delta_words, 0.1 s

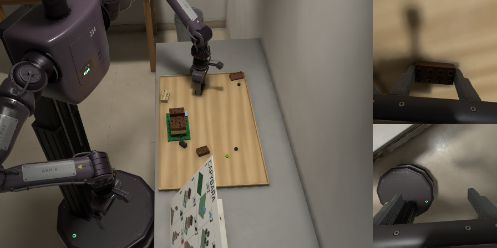R -279 1173 701, 0 100 0, -37 0 -93, 110. L 34 1260 1405, 0 100 0, -31 0 -95, 63. Base. Camera 1286, -2 73 68, 100 3 0

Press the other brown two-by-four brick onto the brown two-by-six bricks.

R right 0 L left 2 up 9 near 3 close 10 B500500500
